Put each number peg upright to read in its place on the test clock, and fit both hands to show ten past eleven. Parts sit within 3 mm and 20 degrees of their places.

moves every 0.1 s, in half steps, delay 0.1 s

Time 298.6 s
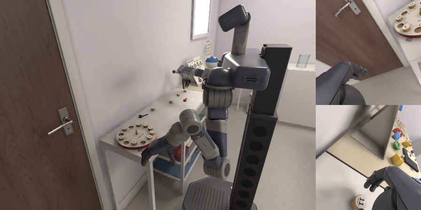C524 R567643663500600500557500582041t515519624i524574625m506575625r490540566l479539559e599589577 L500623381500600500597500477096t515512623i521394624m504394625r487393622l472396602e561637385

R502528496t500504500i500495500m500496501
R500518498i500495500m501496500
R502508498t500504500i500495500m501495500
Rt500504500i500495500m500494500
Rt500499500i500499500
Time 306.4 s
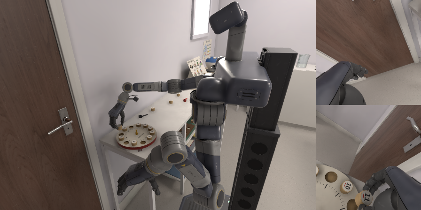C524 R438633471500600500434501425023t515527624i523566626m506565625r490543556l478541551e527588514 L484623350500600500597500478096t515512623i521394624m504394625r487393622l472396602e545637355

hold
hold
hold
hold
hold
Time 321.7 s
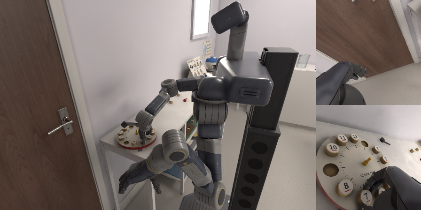C524 R476647450500600500487500599023t515527624i524566625m507564625r490543556l478541551e517582488 L484623350499600500597500478096t515512623i521394624m504394625r487393622l472396602e545637356

R502500502500500500500
hold
hold
hold
hold
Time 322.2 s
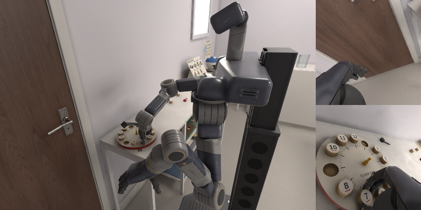C524 R476647450500600500487500599023t515528624i524567625m507565625r490543556l478541551e517582488 L484623351500600500597500477096t515512623i521394624m504394625r487393622l472396602e545637355

hold
R504500502500498498500t503524492i498489497m499489495
R504498502t501507498i499497499m500497499
Rt500499500i500501500m500501500
R502494502t500498500i500502500m500502500
R502482502t500497500i500503500m500503500
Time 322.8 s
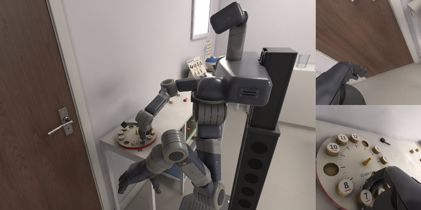C524 R476647450501600500486500599025t515526624i525568625m506565625r490543556l478541551e517582489 L484623351500600500597500478096t515512623i521394624m504394625r487393622l472396602e545637355

R502466502498502500500t500496500i500504500m500505500e494468503
R506452513498504500500t500489500i500510500m500510500r500499502l501498503e494444515
R512446529500508500500t500492500i499507500m500509500r500498506l500498505e497436525
R521456560500516500500t500495500i499504500r500498504l500499504e506434548
R531472587500522500500r500498507l500499502e516430563
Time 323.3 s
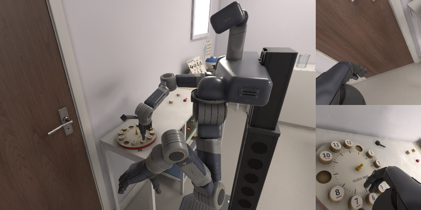C524 R477637453500600500489500599044t515517624i524577625m506575625r490542558l479540553e516572492 L484623351500600500597500478096t515512623i521394624m504394625r487393622l472396602e545637356

R536486600500526500500l500500502e522430564
R536494602500528498500e527436559
R536496602500528498500r500500502e534458566
R536498600500528500500l501500502e539482570
R536500600500528500500r500500501e543490569
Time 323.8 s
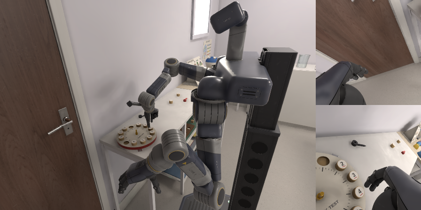C524 R485634479500600500513500599046t515516624i524577625m506577625r490540565l478539557e523555510 L484623351500600500597500478096t515512623i521394624m504394625r487393622l472396602e545637356

R536500602502528500500e544492563
R536500602502528500500l500500501e550492562
R536500600500528500500l500500501e554494560
R536498600500528498500e555496556
R536498600500528498500e554492548
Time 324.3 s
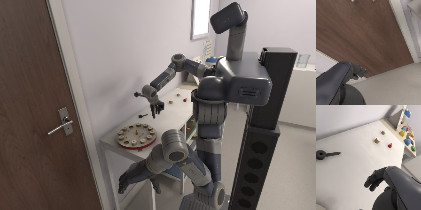C524 R495634507500600500539500592046t515516624i524577625m506577625r490540566l479539559e536553528 L484623351500600500597500478096t515512623i521394624m504394625r487393622l472396602e545637355

R536500602500528500500e553494542
R536500602502526500500e553496538
R536498600502526500500e550496532
R534498601500528500500e548500529
R534498601500528500500e545502525
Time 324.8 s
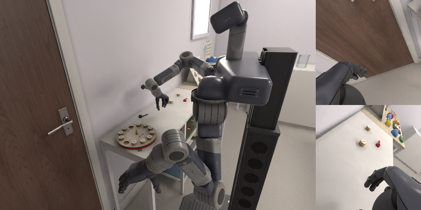C524 R504634535501600500562500579046t515516624i524577625m506577625r490540566l479539559e551551540 L484623351500600500597500478096t515512623i521394624m504394625r487393622l472396602e545637356

R536500600502526500500e539502520
R536500600502526500500e534504516
R536498598502528500500e530510515
R536498598500528500500e522512512
R536500600500528500500e515516508
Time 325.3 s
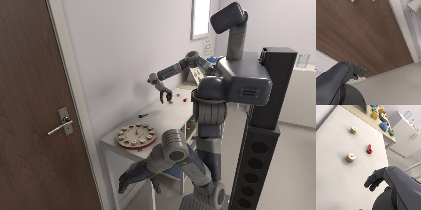C524 R514634563501600500580500560046t515516624i524577625m506577625r490540566l479539559e562552546 L484623351500600500597500478096t515512623i521394624m504394625r487393622l472396602e545637355

R536502600502528502500
R534504597502526500500
R531512589502524500500
R527522575502520500500
R520530550502514500500
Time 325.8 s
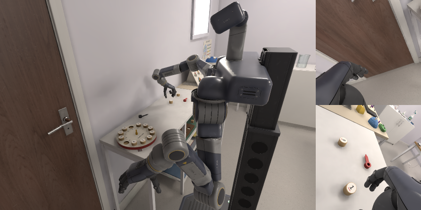C524 R523635589501600499593500538046t515516624i524577625m506577625r490540566l479539559e563559547 L484623351500600500597500478096t515512623i521394624m504394625r487393622l472396602e545637355

R511530525502508500500
R505518507
hold
hold
hold
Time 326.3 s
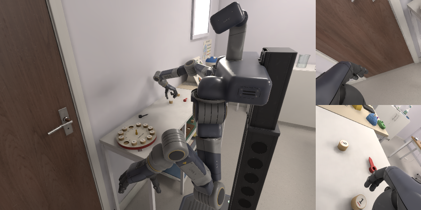C524 R525641597501600500595499531046t515516624i524577625m506577625r490540566l479539559e560566547 L484623351500600500597500478096t515512623i521394624m504394625r487393622l472396602e545637355

R500498500
hold
R502508496t500505500i500496500m500495500
R503520494500500502500
R503530494t500505500i500496500m500495500
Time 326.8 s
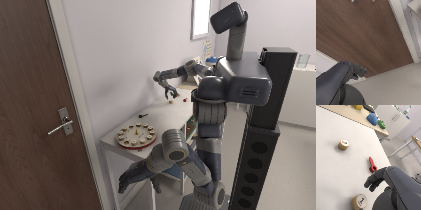C524 R525643597501600500595499531042t515518624i524575625m506575625r490540566l479539559e560567547 L484623351500600500597500478096t515512623i521394624m504394625r487393622l472396602e545637355

R503530496t500504500i500496500m500495500
R502524498t500504500i500496500m500495500
R500512498m500495500
R500502498t500504500i500496500m500495500
Rt500504500m500495500
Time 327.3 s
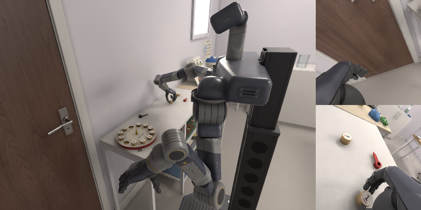C524 R525649596500600500595500531030t515523624i524570625m506568625r490540566l479539559e560571546 L484623351500600500597500478096t515512623i521394624m504394625r487393622l472396602e545637355

Rt500499500i500497500m500501500
Ri500497501m500501500
R502492500i500497501
R502478500i500496500
R502460496i500493500
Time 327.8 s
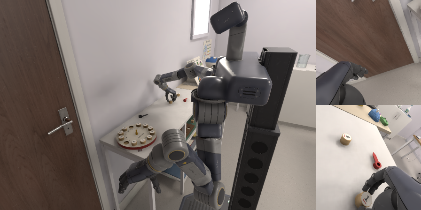C524 R525648596500600500595500531029t515522624i524566626m506568626r490540566l479539559e560571546 L484623351500600500597500478096t515512623i521394624m504394625r487393622l472396602e545637355

R499444492500496500500t500507499i500496499m500497499e508458503
R490442481500488500500t501519496i499492497m499492497r500501498l500500498
R478450464500476500500t503528492i498489495m499488495r500500497
R468464453500468500500i497487495l501500497
R464478448500464500500t503526492i497486496m500488496r500500497
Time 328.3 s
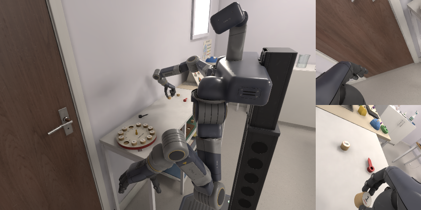C524 R522635591500600500590500543024t515525624i524564625m506565625r490540564l479539558e564560548 L484623351500600500597500478096t515512623i521394624m504394625r487393622l472396602e545637355

R463490446498462500500r500500497l501501498
R463496446498462500500l500500498e498480496
R464498448500462500500i498485495r500500497l500500498e495480495
R466500448500462500500e493484495
R464498448500462502500i498486495r500501497l500501498e493486495
